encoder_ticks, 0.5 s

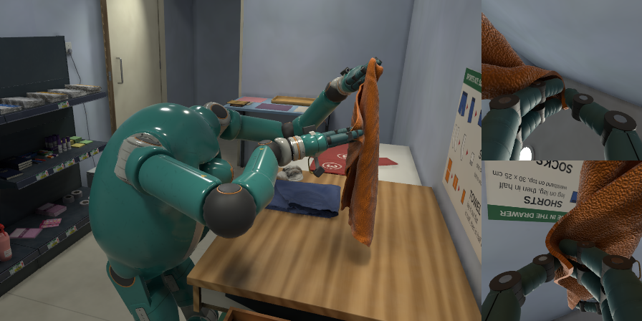R joints 91 57 -66 134 -10 -68 -16, 525 -3 1225, 86 46 20, -38 87 -32, 0, tips 0 -5 146, 12 6 147, -12 5 147. L joints 68 54 -11 104 -66 22 19, 550 104 1383, 42 -81 42, 50 59 64, 0, tips 0 9 147, 12 -7 147, -12 -7 147. Torso joints 458. Base. Camera 512 -995 1476, -26 91 -33, 96 29 3
3080,2696,1299,3567,1929,1272,1864,0,0,-5,146,12,6,147,-12,5,147,2816,2663,1923,3236,1295,2293,2264,0,0,9,147,12,-7,147,-12,-7,147,458,0,0,2048

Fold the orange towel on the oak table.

3112,2771,1295,3587,1966,1333,1807,0,0,22,129,12,-17,135,-12,-14,136,2801,2713,1880,3274,1351,2196,2455,0,0,-22,129,12,16,135,-12,14,136,458,0,0,2048
